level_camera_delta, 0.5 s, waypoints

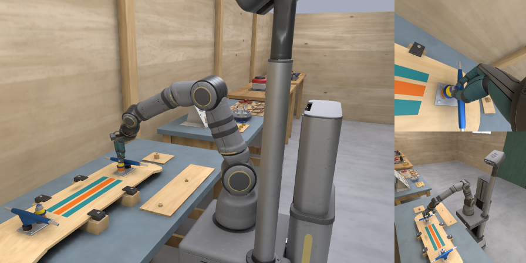R -291 445 1102, 0 100 -2, -60 1 80, 2, tips 13 30 104, 13 51 106, 5 38 53. Base. Camera 559, 0 29 96, 100 -1 0

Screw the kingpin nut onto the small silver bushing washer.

R500501499502627499498t501512496i502486495m500500500 B500500500
